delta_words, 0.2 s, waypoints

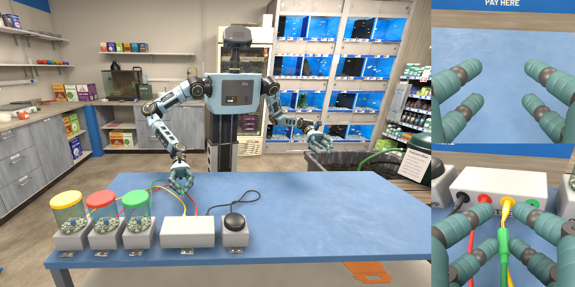R -126 451 682, 22 32 -92, -97 1 -23, 15, tips 19 -15 131, 19 16 131, -19 12 130, -19 -11 129. L 538 368 908, 9 32 -94, -100 0 -10, 36, tips 19 26 131, 19 -26 131, -19 -26 131, -19 26 131. Base. Camera 1411, 0 35 94, 100 -1 0

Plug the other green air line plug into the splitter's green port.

R left 23 down 36 near 50 tipaway 1 cw 11 tipleft 1 close 1t500500500i500500500m498485493r499515493 L right 1 tipaway 0 open 1i500500500r500500500 B500499500
